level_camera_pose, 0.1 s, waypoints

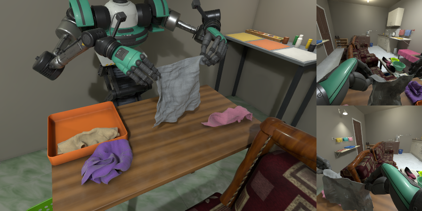R -8 262 559, 71 69 13, 42 -26 -87, 0, tips 14 39 126, 22 50 125, 4 50 126, -12 47 122, -27 49 109. L 161 243 644, -48 72 -50, -50 25 83, 0, tips 15 -43 122, 21 -57 125, 4 -56 124, -13 -53 122, -28 -54 109. Base. Camera 541, 0 56 83, 100 -1 0
R498565390571569513542474413000t500500500i500500500m500500500r500500500l500500500 L540561411452572450450525583000t500500500i500500500m500500500r500500500l500500500 B500500500

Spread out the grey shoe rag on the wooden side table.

R498564387568572512544473414000t503518494i499492497m500495497r500501500 L541564410449572453455525586000t501494497i499505498m500501499r500499500l500499500
